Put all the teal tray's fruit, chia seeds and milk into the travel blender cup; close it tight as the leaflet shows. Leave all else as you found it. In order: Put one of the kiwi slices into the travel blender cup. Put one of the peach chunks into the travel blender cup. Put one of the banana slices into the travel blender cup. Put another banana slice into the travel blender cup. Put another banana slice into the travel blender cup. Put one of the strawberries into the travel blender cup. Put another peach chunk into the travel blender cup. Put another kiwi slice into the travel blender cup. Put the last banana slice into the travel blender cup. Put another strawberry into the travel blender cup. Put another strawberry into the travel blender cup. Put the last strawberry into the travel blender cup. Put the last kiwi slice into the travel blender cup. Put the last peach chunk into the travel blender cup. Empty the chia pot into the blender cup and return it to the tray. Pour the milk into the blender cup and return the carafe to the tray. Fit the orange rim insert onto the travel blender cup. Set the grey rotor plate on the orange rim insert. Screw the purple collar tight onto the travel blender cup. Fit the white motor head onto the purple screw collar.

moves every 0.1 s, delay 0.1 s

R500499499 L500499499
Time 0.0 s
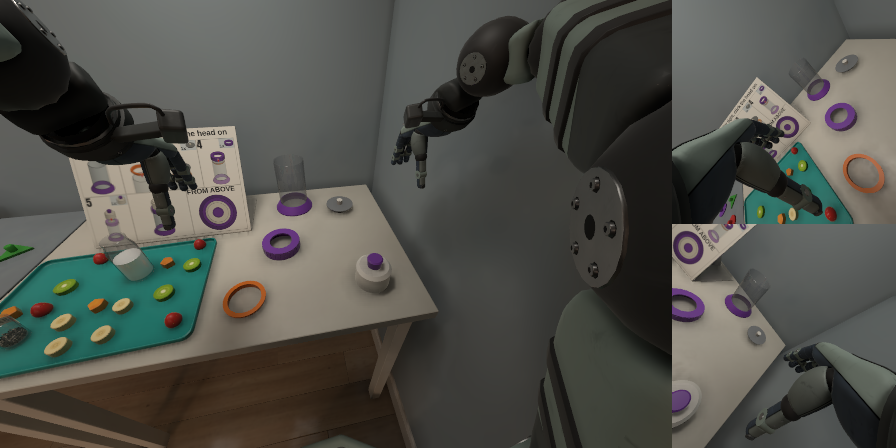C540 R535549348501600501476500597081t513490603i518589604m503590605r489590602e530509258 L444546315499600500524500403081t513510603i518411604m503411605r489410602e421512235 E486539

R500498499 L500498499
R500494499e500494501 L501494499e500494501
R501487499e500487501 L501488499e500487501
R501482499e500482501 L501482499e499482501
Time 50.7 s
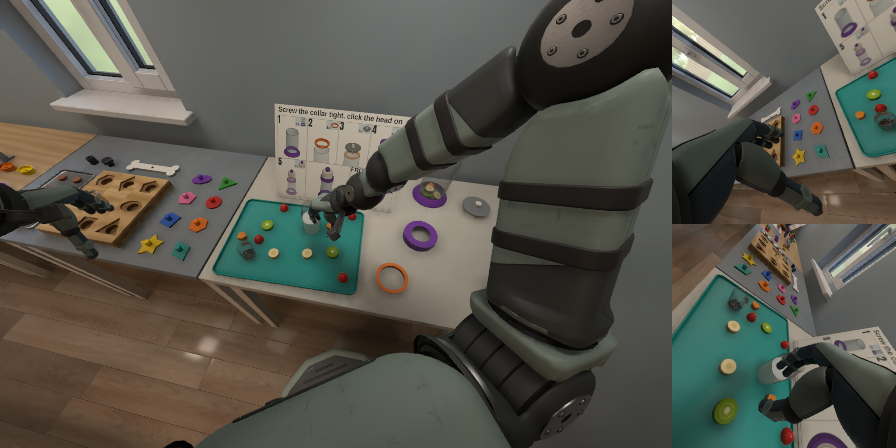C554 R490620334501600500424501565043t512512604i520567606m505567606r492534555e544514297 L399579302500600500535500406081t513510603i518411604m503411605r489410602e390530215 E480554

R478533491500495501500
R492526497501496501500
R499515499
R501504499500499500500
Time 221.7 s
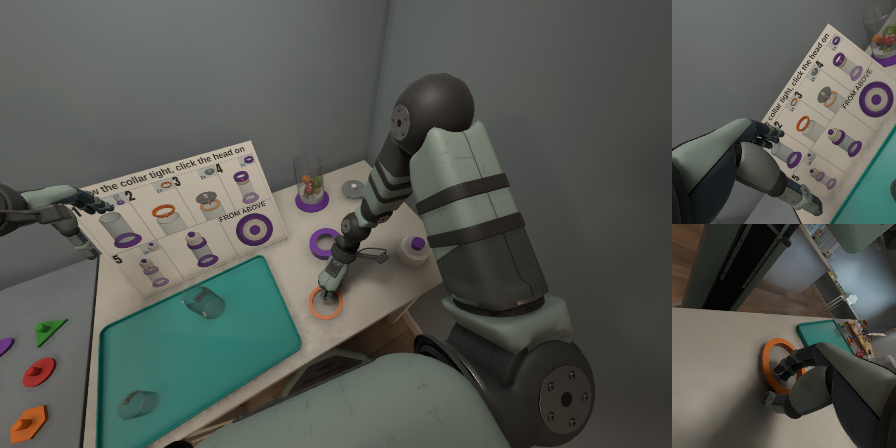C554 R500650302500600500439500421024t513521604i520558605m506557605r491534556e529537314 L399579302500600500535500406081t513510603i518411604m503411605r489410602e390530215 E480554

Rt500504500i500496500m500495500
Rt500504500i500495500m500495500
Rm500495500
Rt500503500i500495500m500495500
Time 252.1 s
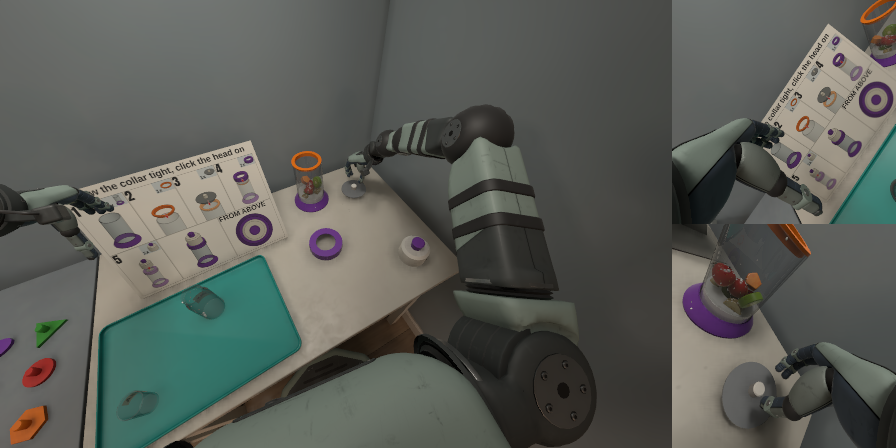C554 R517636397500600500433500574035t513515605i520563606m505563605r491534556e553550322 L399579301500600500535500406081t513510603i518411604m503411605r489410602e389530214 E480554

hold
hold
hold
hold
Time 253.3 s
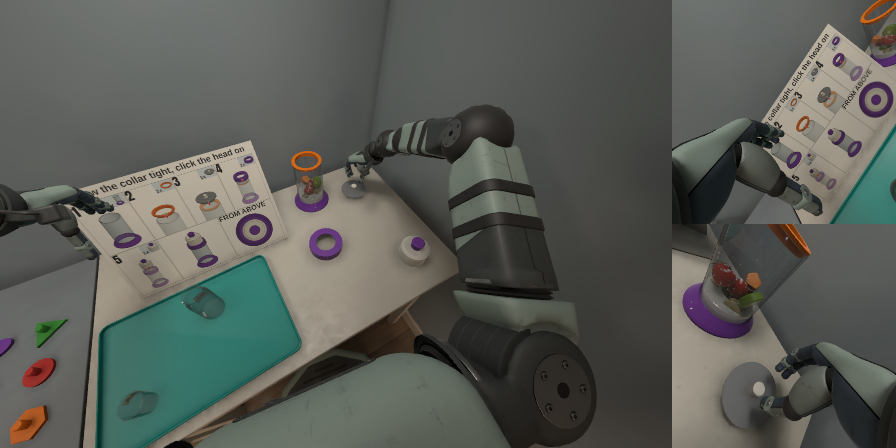C554 R517636397500600500433500574035t513515605i520563606m505563605r491534556e553550322 L399579301500600500535500406081t513510603i518411604m503411605r489410602e389530214 E480554

hold
hold
hold
hold
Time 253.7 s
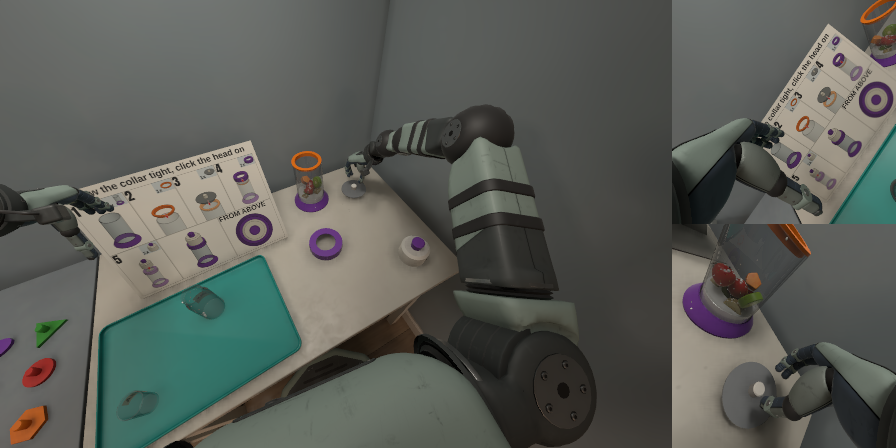C554 R517636397500600500433500574035t513515605i520563606m505563605r491534556e553550322 L399579301500600500535500406081t513510603i518411604m503411605r489410602e389530214 E480554

hold
hold
hold
hold
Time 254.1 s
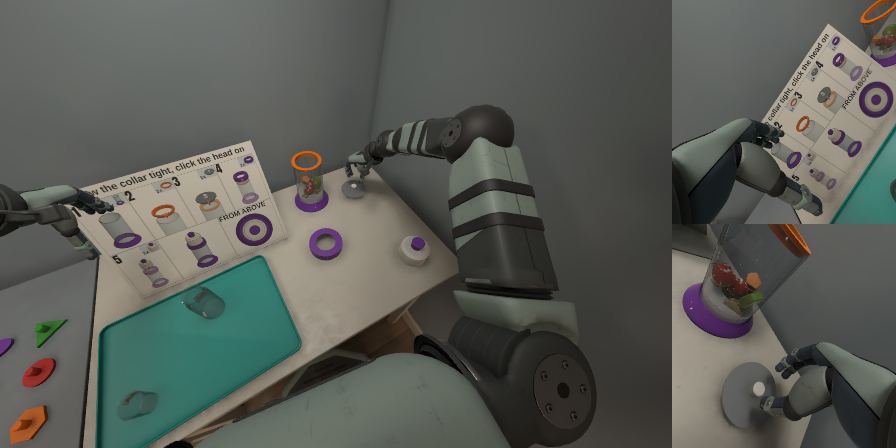C554 R517636397500600500433500574035t513515605i520563606m505563605r491534556e553550322 L399579301500600500535500406081t513510603i518411604m503411605r489410602e389530214 E480554

hold
hold
hold
hold
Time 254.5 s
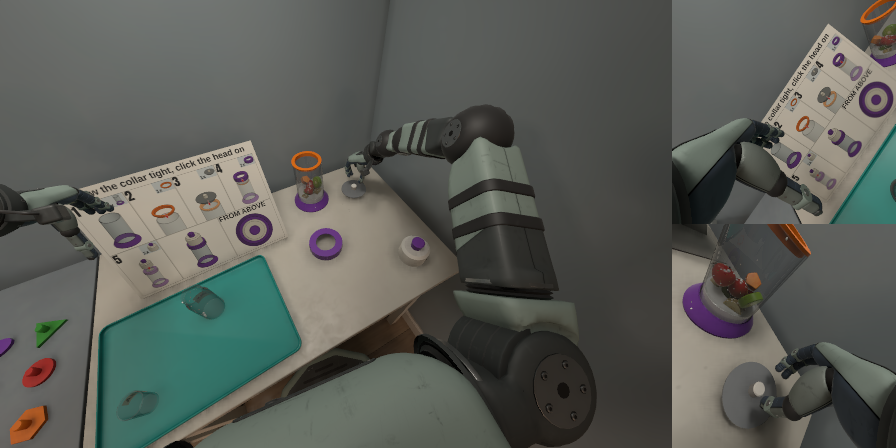C554 R517636397500600500433500574035t513515605i520563606m505563605r491534556e553550322 L399579301500600500535500406081t513510603i518411604m503411605r489410602e389530214 E480554

hold
R499511499
R498522498t500502500i500498500m500498500
R499523498t500505499i500497499m500498499
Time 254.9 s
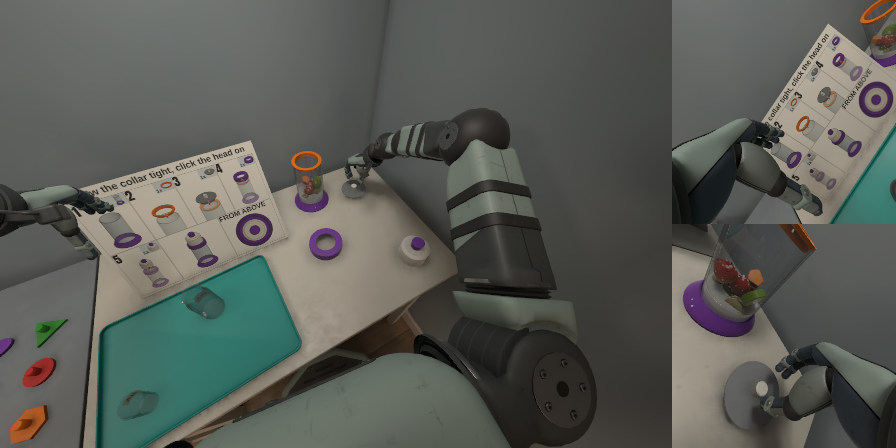C554 R517639397500600500433500574035t513515605i520563606m505563605r491534556e552551323 L399579301500600500535500406081t513510603i518411604m503411605r489410602e389530215 E480554

R500519499t500502500i500498500m500499500
R500511499
Ri500501500
hold
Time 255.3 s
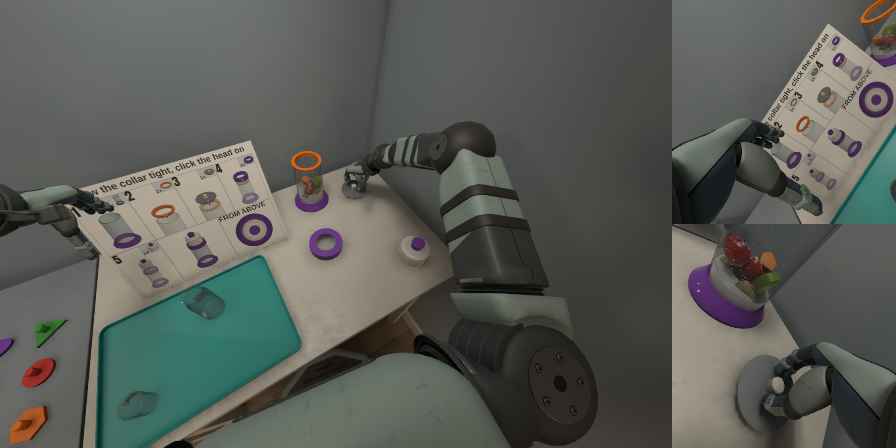C554 R517646397500600500433500574031t513518605i520561606m505562605r491534556e551557324 L399579301500600500535500406081t513510603i518411604m503411605r489410602e389530214 E480554

Rt500502500i500497500m500498500
R501499499t500505500i500495500m500495500
Rt500505500m500495500
Rt500505500i500495500m500495500
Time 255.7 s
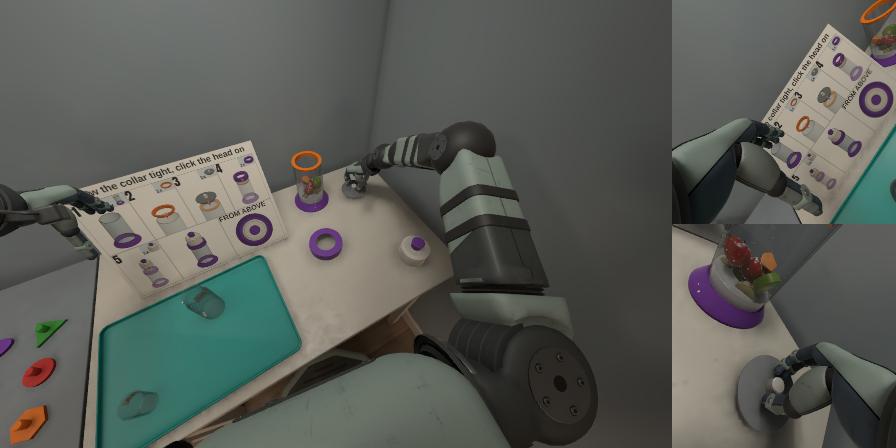C554 R517646397500600500433500574026t513520605i520558605m505559605r491534556e551557324 L399579301500600500535500406081t513510603i518411604m503411605r489410602e389530214 E480554

Rt500505500i500495500m500495500
Rt500504500i500495500m500495500
Rt500505500i500495500m500495500
Rt500501500i500495500m500494500
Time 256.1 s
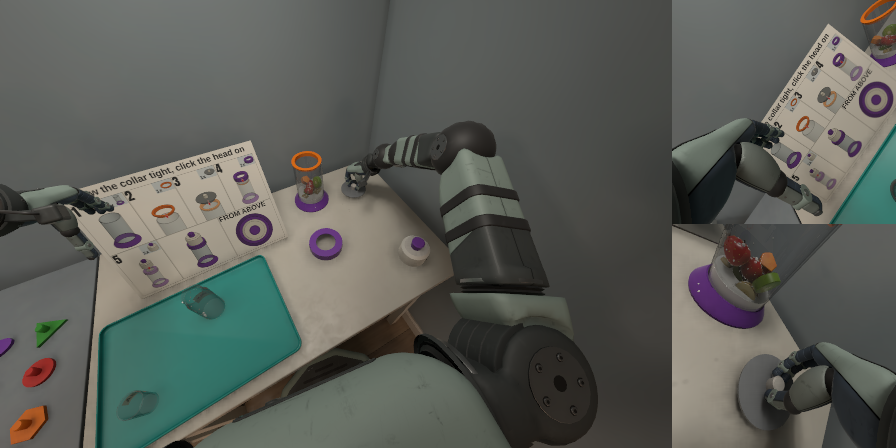C554 R517646397500600500433500574016t513525605i520553606m505554606r491534556e551557324 L399579301500600500535500406081t513510603i518411604m503411605r489410602e389530214 E480554

Rt500503499i500499499m500498499
Rt500509497i499497498m500497498r500500499
Rt501515495i499496498m500496497r500500497
Ri499495498m500495497
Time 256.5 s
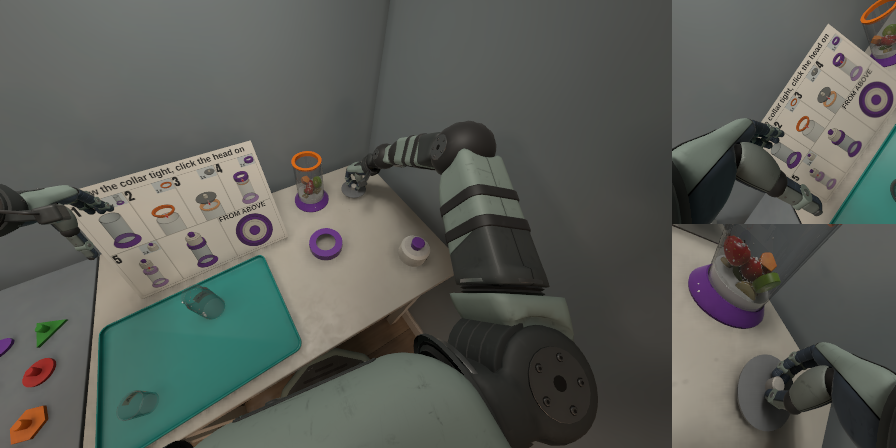C554 R517646397500600500433500574014t513526605i520551605m505552605r491534555e551557324 L399579301500600500535500406081t513510603i518411604m503411605r489410602e389530214 E480554

Ri499494498m499494497
Rr500500498
Rr500500498
Rm500494498r500500498
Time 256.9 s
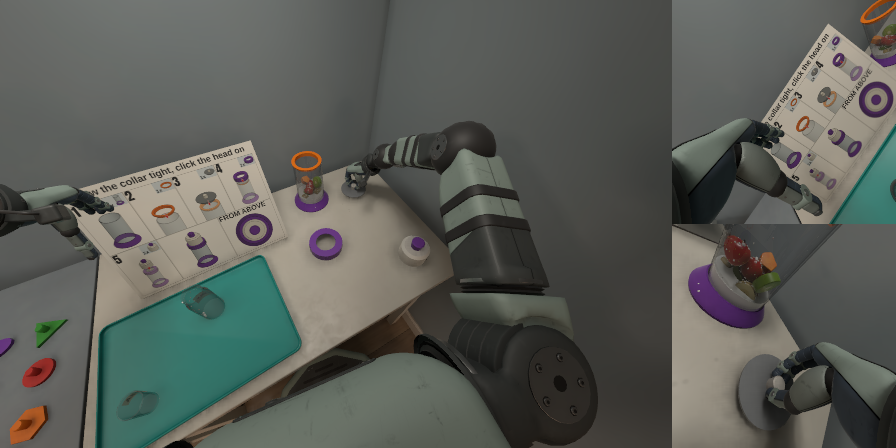C554 R517646397500600500433500574013t513527604i520551605m505552605r491534552e551557324 L399579301500600500535500406081t513510603i518411604m503411605r489410602e389530214 E480554

hold
Rr500500498
hold
hold
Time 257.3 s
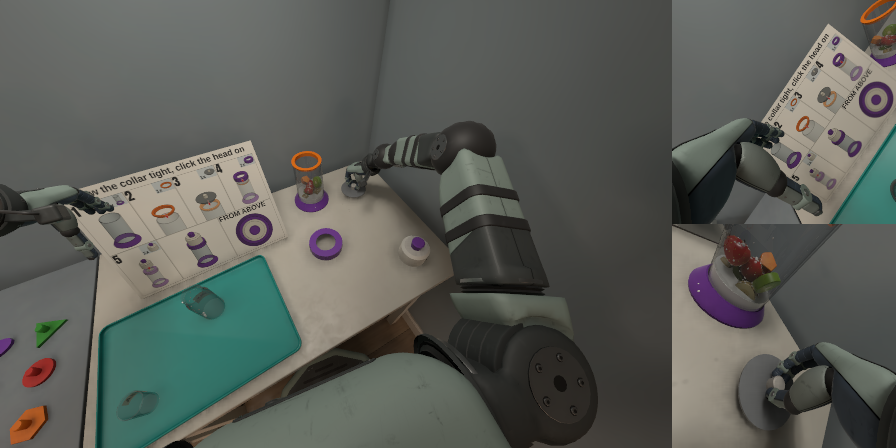C554 R517646397500600500433500574013t513527604i520551605m505553605r491534550e551557324 L399579301500600500535500406081t513510603i518411604m503411605r489410602e389530214 E480554

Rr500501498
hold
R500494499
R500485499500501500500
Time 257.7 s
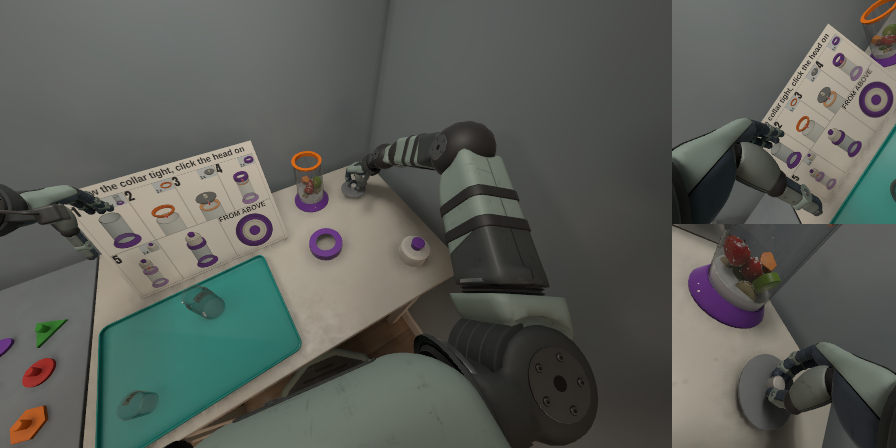C554 R517646397500600500433500574013t513527604i520551605m505553605r491535548e551557324 L399579301500600500535500406081t513510603i518411604m503411605r489410602e389530214 E480554

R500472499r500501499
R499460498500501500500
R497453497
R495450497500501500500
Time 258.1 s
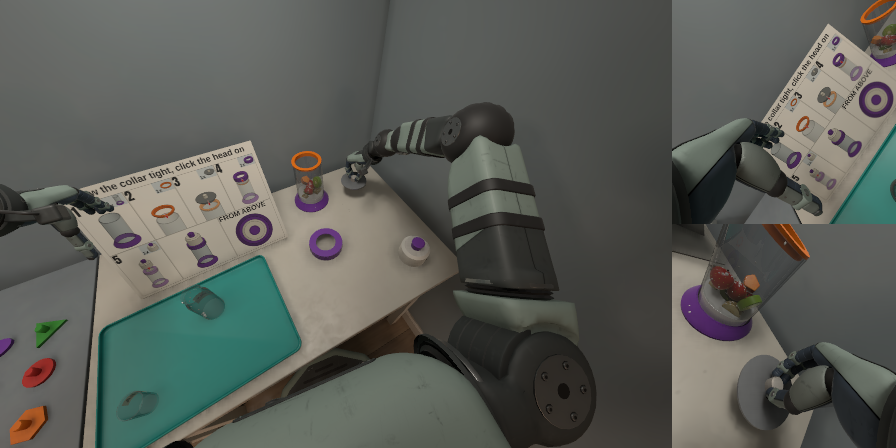C554 R516632397500600500434500575013t513527604i520551605m505552605r491535547e552549322 L399579301500600500535500406081t513510603i518411604m503411605r489410602e389530214 E480554

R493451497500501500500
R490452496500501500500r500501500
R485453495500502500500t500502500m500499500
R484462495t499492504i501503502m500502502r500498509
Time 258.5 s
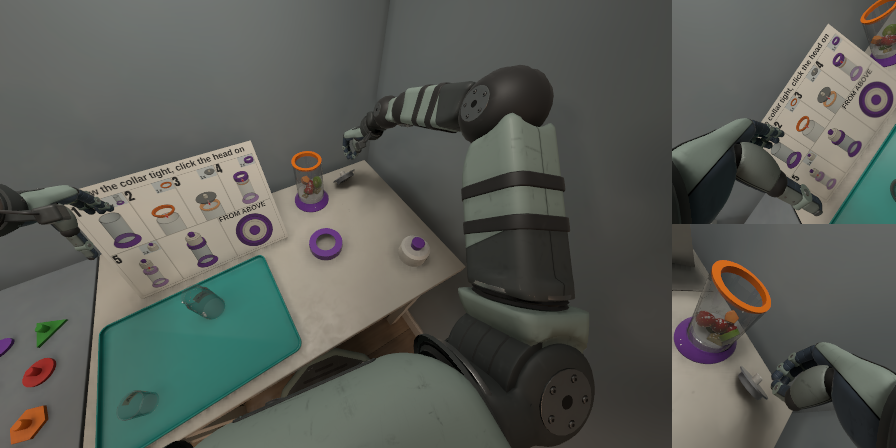C554 R512611396500600500435500576000t513537601i519546603m505547603r491536547e551536316 L399579301500600500535500406081t513510603i518411604m503411605r489410602e389530214 E480554

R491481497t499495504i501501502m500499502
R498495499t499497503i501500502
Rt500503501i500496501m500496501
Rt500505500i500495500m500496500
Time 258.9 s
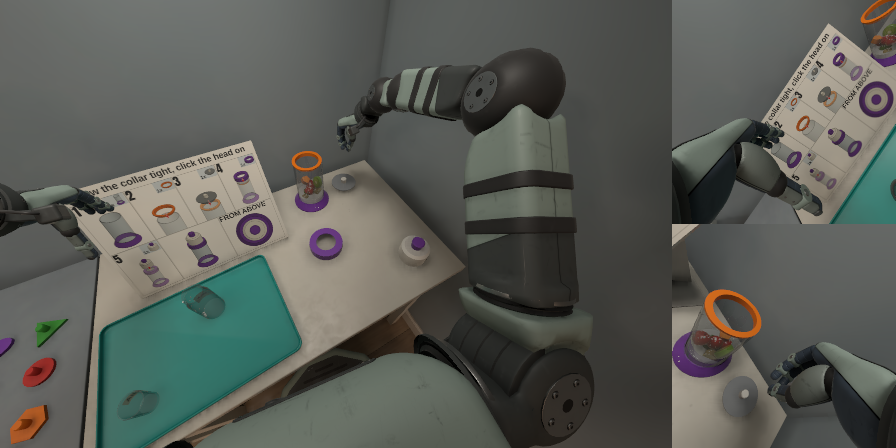C554 R509603395500600500436500577002t512532605i520548606m505546605r491534555e549531313 L399579301500600500535500406081t513510603i518411604m503411605r489410602e390530215 E480554

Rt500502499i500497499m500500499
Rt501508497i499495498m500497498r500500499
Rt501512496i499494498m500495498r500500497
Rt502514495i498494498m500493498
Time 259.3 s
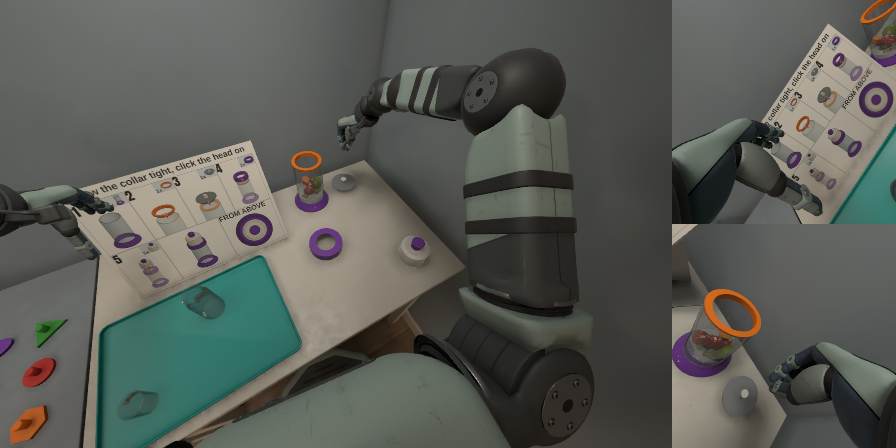C554 R509603395500600500436500577000t513537604i520544605m505544604r491534555e549531313 L399579301500600500535500406081t513510603i518411604m503411605r489410602e390530215 E480554

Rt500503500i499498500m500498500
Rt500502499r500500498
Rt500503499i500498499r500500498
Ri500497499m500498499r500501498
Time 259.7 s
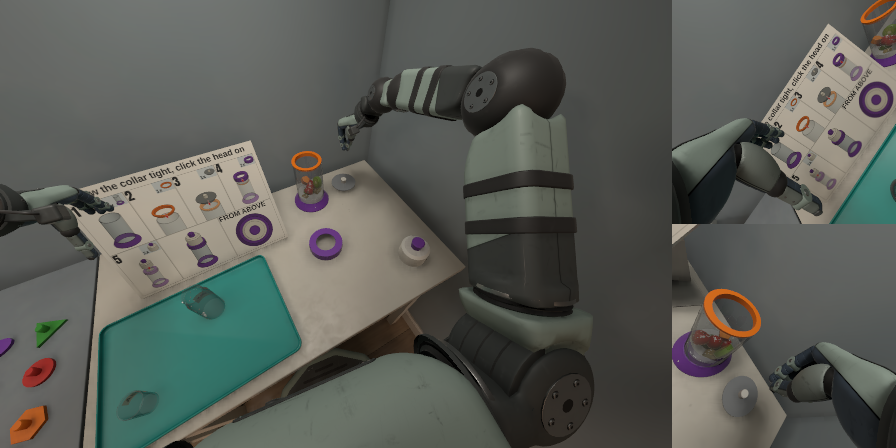C554 R509603395500600500436500577000t512537604i520544606m505543605r491534552e549531313 L399579301500600500535500406081t513510603i518411604m503411605r489410602e389530214 E480554

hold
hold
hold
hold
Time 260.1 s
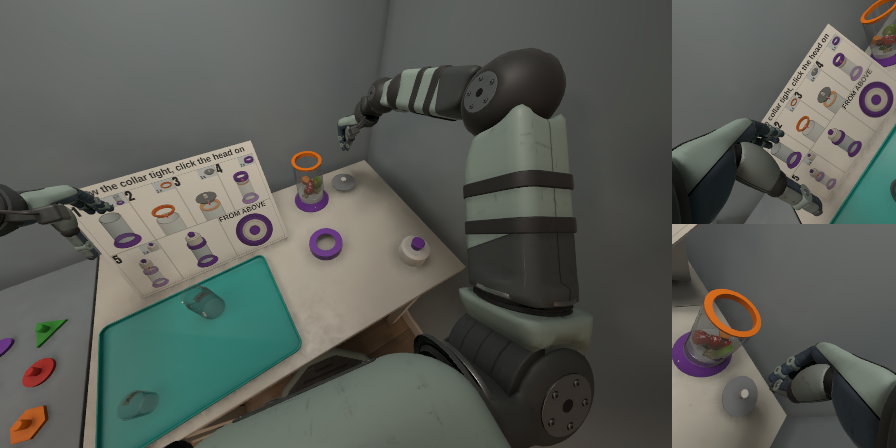C554 R509603395500600500436500577000t513537604i520543606m505543605r491535551e549531313 L399579301500600500535500406081t513510603i518411604m503411605r489410602e390530214 E480554

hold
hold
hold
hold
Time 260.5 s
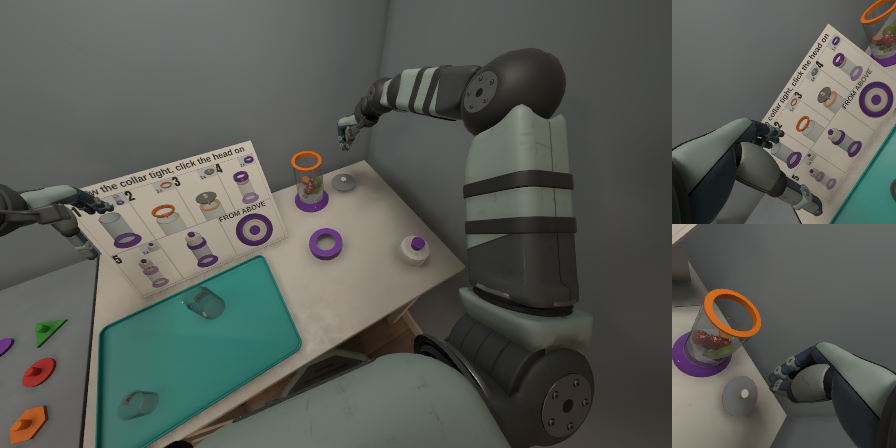C554 R509603395500600500436500577000t513537604i520543606m505543605r491535551e549531313 L399579301500600500535500406081t513510603i518411604m503411605r489410602e390530214 E480554

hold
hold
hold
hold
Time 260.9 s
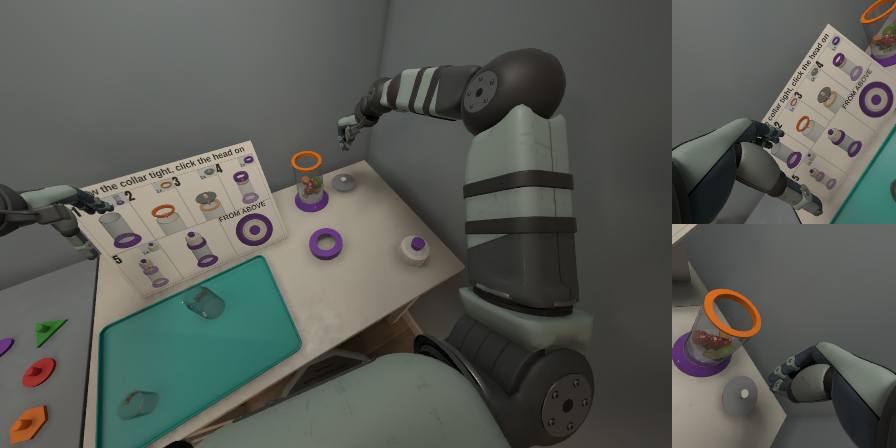C554 R509603395500600500436500577000t513537604i520543606m505543605r491535551e549531313 L399579301500600500535500406081t513510603i518411604m503411605r489410602e390530214 E480554

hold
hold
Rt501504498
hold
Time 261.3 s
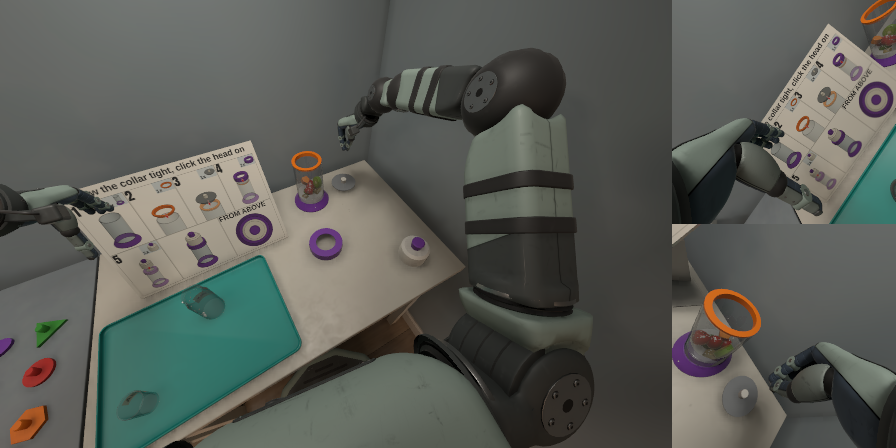C554 R509603395500600500436500577000t513537604i520543606m505543605r491535551e549531313 L399579301500600500535500406081t513510603i518411604m503411605r489410602e390530214 E480554

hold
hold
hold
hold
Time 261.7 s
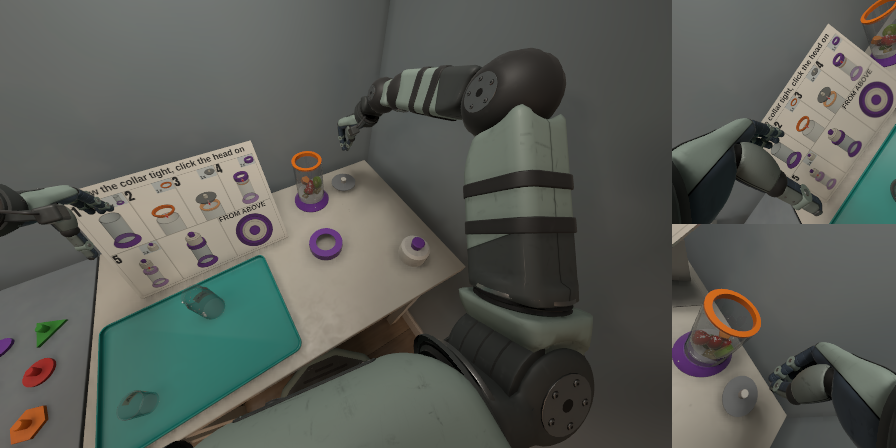C554 R509603395500600500436500577000t513537604i520543606m505543605r491535551e549531313 L399579301500600500535500406081t513510603i518411604m503411605r489410602e389530214 E480554

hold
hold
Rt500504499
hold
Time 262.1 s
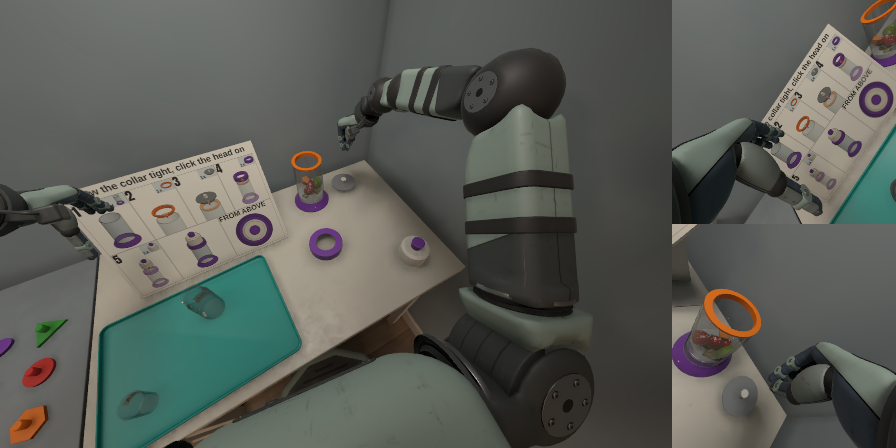C554 R509603395500600500436500577000t513537604i520543606m505543605r491535551e549531313 L399579301500600500535500406081t513510603i518411604m503411605r489410602e389530214 E480554

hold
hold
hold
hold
